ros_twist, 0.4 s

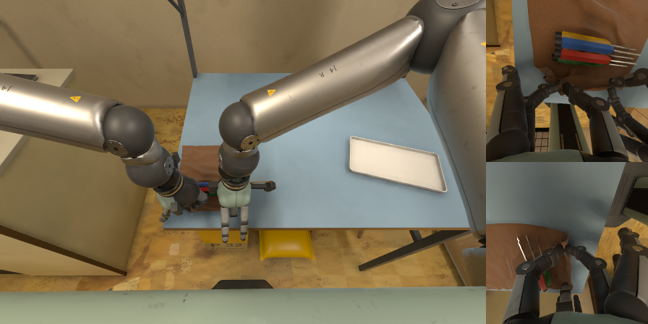R 369 30 18, 1 10 -99, -99 -12 -2, 0, tips 0 -13 144, 23 83 143, 0 3 146, -23 84 142. L 368 127 31, 12 -13 -98, 11 -98 15, 0, tips 0 0 143, 23 -84 143, 0 -16 145, -23 -86 142. Base. Camera 126 0 576, 57 -1 -82, -1 -100 0

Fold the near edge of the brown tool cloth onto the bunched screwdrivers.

right_twist: {linear: {x: 0.007, y: 0.000, z: 0.021}, angular: {x: 0.00, y: 0.00, z: 0.00}}
right_gripper: {position: 0.000}
right_thumb: {thumb_x: 0.000, thumb_y: -0.013, thumb_z: 0.012}
right_index: {index_x: 0.000, index_y: -0.009, index_z: 0.003}
right_middle: {middle_x: 0.000, middle_y: 0.018, middle_z: 0.021}
right_ring: {ring_x: 0.000, ring_y: -0.012, ring_z: 0.005}
left_twist: {linear: {x: 0.010, y: 0.000, z: 0.017}, angular: {x: 0.01, y: 0.01, z: 0.00}}
left_gripper: {position: 0.000}
left_thumb: {thumb_x: 0.000, thumb_y: 0.000, thumb_z: 0.000}
left_index: {index_x: 0.000, index_y: 0.000, index_z: 0.000}
left_middle: {middle_x: 0.000, middle_y: 0.000, middle_z: 0.000}
left_ring: {ring_x: 0.000, ring_y: 0.000, ring_z: 0.000}
cmd_vel: {linear: {x: 0.000, y: 0.000}, angular: {z: 0.000}}
